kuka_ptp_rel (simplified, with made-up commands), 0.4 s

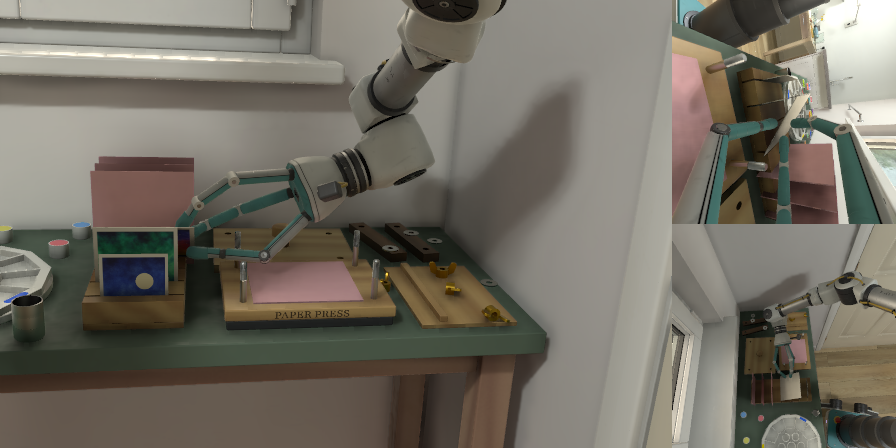R joints 46 45 -74 60 140 -84 -77, 426 -184 75, -32 88 -35, 53 47 70, 23, tips 0 -18 200, 16 9 200, -15 9 200. Torso joints 485. Base. Camera -451 -380 380, 95 2 -30, 4 -100 5

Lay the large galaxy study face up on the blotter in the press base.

PTP_REL {A1 -0.10, A2 0.05, A3 0.02, A4 0.06, A5 -0.02, A6 0.04, A7 -0.05}
GRIP(11.2)
SET_thumb({thumb_x 0.0, thumb_y 6.0, thumb_z 0.0})
SET_index({index_x -4.6, index_y -3.6, index_z 0.3})
SET_middle({middle_x 5.0, middle_y -2.8, middle_z 0.3})
